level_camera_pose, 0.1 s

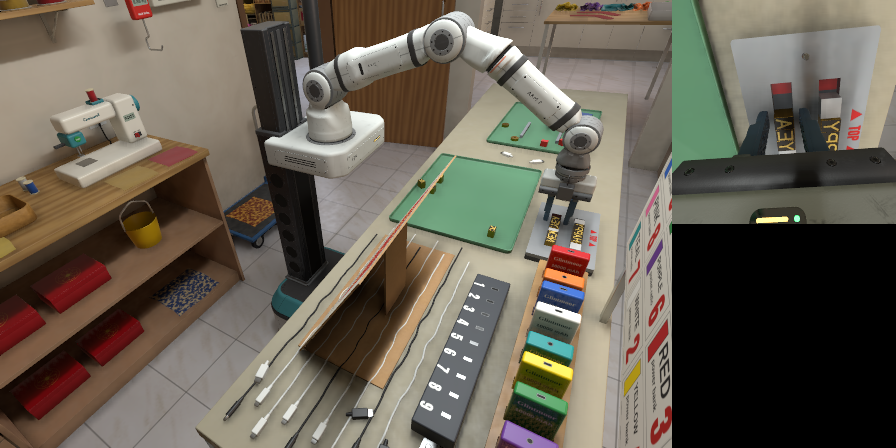R 515 606 782, 0 100 -1, 85 0 -52, 34. Base. Camera 642, -5 59 80, 100 9 0
R629651445500600499585500448034 B500500500

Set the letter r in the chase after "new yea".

R628650446500600499585500448034
